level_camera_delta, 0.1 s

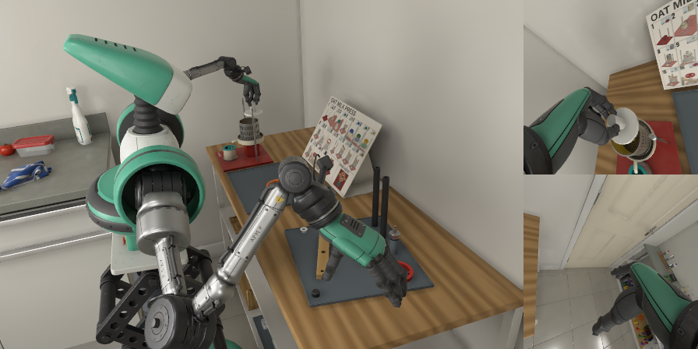R 126 490 558, -1 100 0, 92 1 -40, 96, tips 15 -12 123, 21 106 124, 4 106 125, -13 107 122, -28 104 102. L -87 553 1829, 1 100 0, -70 0 -71, 16, tips 15 -31 124, 22 -63 125, 4 -62 125, -13 -57 122, -28 -59 109. Base. Camera 816, -4 44 90, 100 8 0

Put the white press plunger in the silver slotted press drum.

R500500500 L480512506500500501485t502485495i499510497m500505498r500500500 B500500500
